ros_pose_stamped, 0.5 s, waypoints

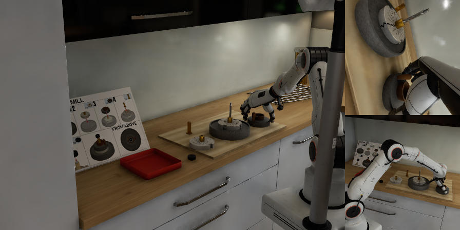R 776 -273 47, 36 -39 -85, 73 68 0, 114, tips 21 1 177, 29 137 178, 5 137 178, -18 131 173, -39 132 153. Base. Camera -901 1116 783, 84 -44 -32, -46 -89 0
pose: {position: {x: 0.7763, y: -0.2728, z: 0.0475}, orientation: {x: 0.383, y: 0.881, z: -0.111, w: 0.253}}
gripper: {position: 0.1145}
thumb: {thumb_x: 0.0213, thumb_y: 0.0013, thumb_z: 0.1769}
index: {index_x: 0.0292, index_y: 0.1371, index_z: 0.1781}
middle: {middle_x: 0.0050, middle_y: 0.1370, middle_z: 0.1781}
ring: {ring_x: -0.0178, ring_y: 0.1307, ring_z: 0.1727}
little: {little_x: -0.0393, little_y: 0.1319, little_z: 0.1532}
base: {forward: 0.0000, left: 0.0000, turn_left: 0.000}

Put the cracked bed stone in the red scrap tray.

pose: {position: {x: 0.7619, y: -0.1922, z: 0.1146}, orientation: {x: 0.450, y: 0.877, z: -0.070, w: 0.154}}
gripper: {position: 0.1270}
thumb: {thumb_x: 0.0211, thumb_y: -0.0077, thumb_z: 0.1770}
index: {index_x: 0.0297, index_y: 0.1400, index_z: 0.1781}
middle: {middle_x: 0.0060, middle_y: 0.1410, middle_z: 0.1781}
ring: {ring_x: -0.0178, ring_y: 0.1417, ring_z: 0.1727}
little: {little_x: -0.0393, little_y: 0.1419, little_z: 0.1482}
